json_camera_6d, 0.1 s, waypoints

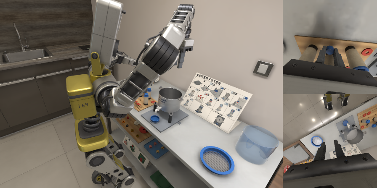R 165 -138 713, -3 85 53, -40 -49 77, 28. L 31 -33 1424, -20 88 43, 49 47 -74, 24. Base. Camera 767, 3 -85 -53
{"right": {"position": [0.165, -0.138, 0.713], "rotation": [-0.916, 0.190, -0.354, -0.401, -0.491, 0.773], "gripper": 0.028}, "left": {"position": [0.031, -0.033, 1.424], "rotation": [0.849, -0.062, 0.525, 0.489, 0.467, -0.737], "gripper": 0.024}, "base": [0.000, 0.000, 0.000]}

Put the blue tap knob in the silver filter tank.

{"right": {"position": [0.165, -0.138, 0.713], "rotation": [-0.916, 0.190, -0.354, -0.401, -0.492, 0.773], "gripper": 0.028}, "left": {"position": [0.038, -0.092, 1.368], "rotation": [0.906, 0.011, 0.423, 0.363, 0.495, -0.789], "gripper": 0.015}, "base": [0.000, 0.000, 0.000]}
